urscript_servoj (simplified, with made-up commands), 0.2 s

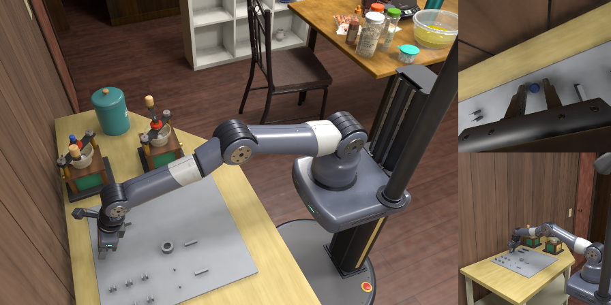R joints -2 80 20 -2 57 6, 825 20 25, 38 -2 -92, -6 -100 0, 32. Torso joints 590. Base. Camera 645 656 977, -22 -67 -71, -95 33 -1
servoj([-0.0361, 1.3958, 0.3556, -0.0434, 0.9960, 0.1094])
rq_move(182)
set_torso([0.590])
set_base([0.000, 0.000, 0.0000])

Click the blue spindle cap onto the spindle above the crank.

servoj([-0.0361, 1.3962, 0.3546, -0.0439, 0.9977, 0.1093])
rq_move(255)
